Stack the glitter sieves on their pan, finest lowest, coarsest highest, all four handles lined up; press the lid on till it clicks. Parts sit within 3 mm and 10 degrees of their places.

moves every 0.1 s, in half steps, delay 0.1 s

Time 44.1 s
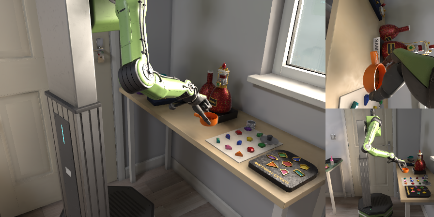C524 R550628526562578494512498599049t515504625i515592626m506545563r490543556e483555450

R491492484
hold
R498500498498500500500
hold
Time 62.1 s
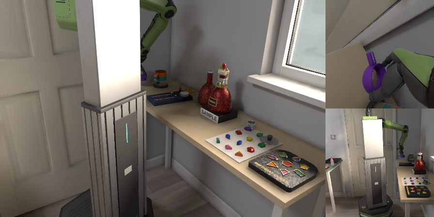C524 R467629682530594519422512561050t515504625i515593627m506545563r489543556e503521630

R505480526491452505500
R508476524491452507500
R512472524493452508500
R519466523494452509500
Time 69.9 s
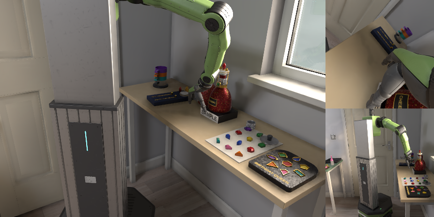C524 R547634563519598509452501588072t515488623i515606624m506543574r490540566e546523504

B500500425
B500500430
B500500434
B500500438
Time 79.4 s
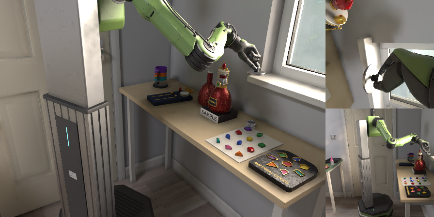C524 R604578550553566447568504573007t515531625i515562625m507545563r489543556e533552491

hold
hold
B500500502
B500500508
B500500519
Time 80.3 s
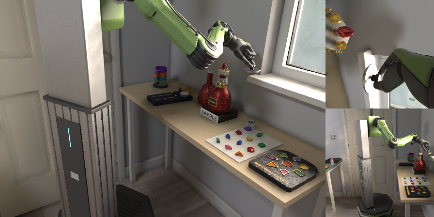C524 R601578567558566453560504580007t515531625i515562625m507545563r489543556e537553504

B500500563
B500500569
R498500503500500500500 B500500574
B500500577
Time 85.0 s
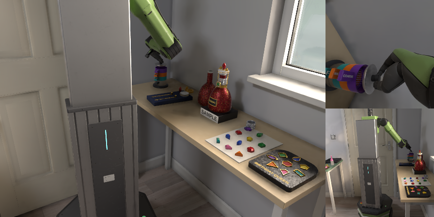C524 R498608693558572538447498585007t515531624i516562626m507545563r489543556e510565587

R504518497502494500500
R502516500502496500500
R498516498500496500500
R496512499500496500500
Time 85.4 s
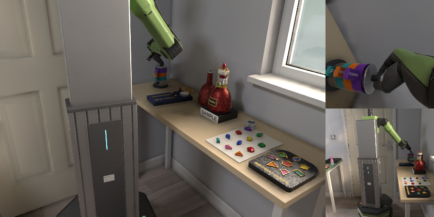C524 R499613693556572542443497582007t515531624i516562626m507545563r489543556e510566585

R498508498
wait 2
Rt501508498i501491497
Rt500503499i500497499
R500502500t500499500i500501500
R500500500t500498500i500502500
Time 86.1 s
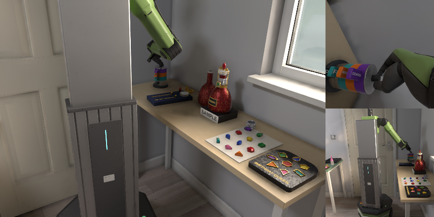C524 R499614693555572542442497582008t515530624i515563625m507545563r489543556e510566585

R500492500t500497500i500503500
R500486498500502500500t500496500i500504500
R503480493t500490500i500511500m500498503r500498504
R506478487500502500500m500498507r501499505
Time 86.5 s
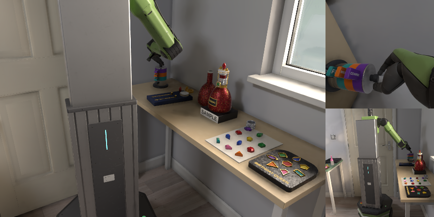C524 R499611692556572542443496582016t515525624i516568626m507544563r489542556e511565585

R512484479m500498508r500500507
R518492474m500500506r500499506
R516502479500498500500m500501505r500499505
R510510488500496500500
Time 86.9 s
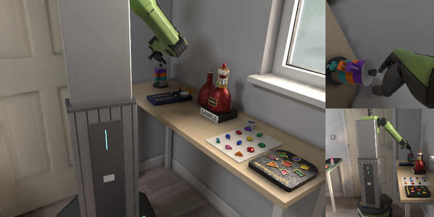C524 R502609687556572542443497582025t515519624i516575626m507543572r490541564e517561582

R505516495500496500500
R502522498500496500500r500500501
R504530497500496500500
R505538495498496500500
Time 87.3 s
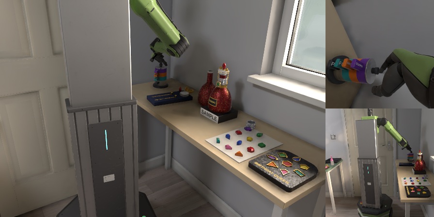C524 R502611687554571544441495580026t515519624i514575625m507544574r490541566e518561581

R505542495
R507544495494500499500
R507546493
R507542493i502502501
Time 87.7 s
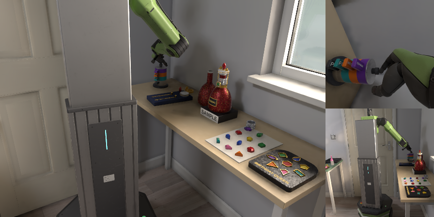C524 R502612688552571548438492578025t515519624i514574624m507544574r490541566e517561581

R505532493489506498500
R503518493489508496500i503503502
R501502496491508496500
R500488498493508497500
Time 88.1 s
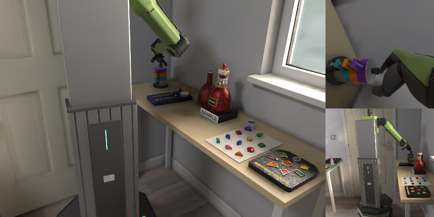C524 R502611687554572544441495580026t515519624i515575626m507544574r490541566e518561581

R497478496496508499500i502502501
R495472497498506498500i500501500
R495480497500504500500i498499499
R498492498500502500500
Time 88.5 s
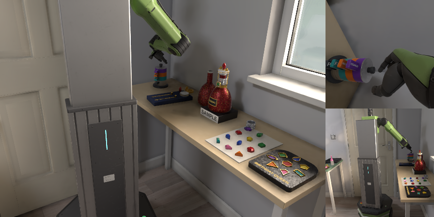C524 R502606687556572541444496583026t515519624i516576626m507544574r490541566e519560582

hold
hold
hold
hold
R495482485502498500500t500491500i500508500
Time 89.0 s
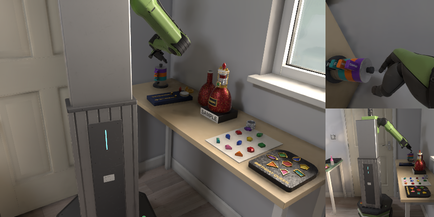C524 R502606687556572541445496583026t515519624i515575625m507544574r490541566e519560582

R492464469502494500500t500483500i500517500
R488452458502492500500t500476500i500524500
R487448452500492500500t500477499i500522498
R486456458498494500500t500484499i500514498
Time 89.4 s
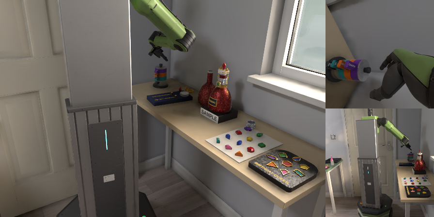C524 R500598680554572544441496581056t515499625i515596626m507544574r490541566e530549579

R488470470498496500500
R493484485
hold
hold
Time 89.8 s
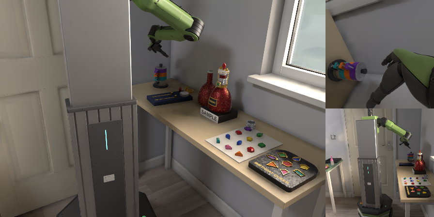C524 R498593675553572545439496579072t515488623i515605624m507544574r490541566e534542580

hold
hold
hold
hold
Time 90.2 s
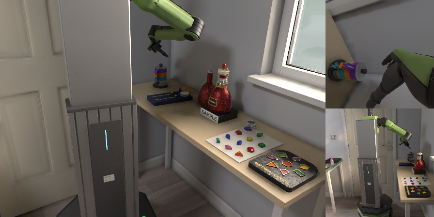C524 R498593675553572544439496579072t515488623i515605624m507544574r490541566e534542580

hold
hold
hold
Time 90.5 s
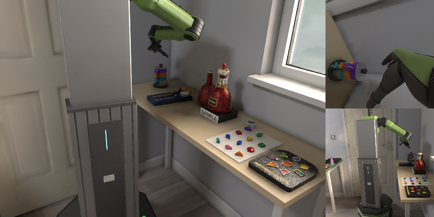C524 R498593675553572544439496579072t515488623i515605624m507544574r490541566e534542580

R500500500
hold
hold
hold
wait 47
done
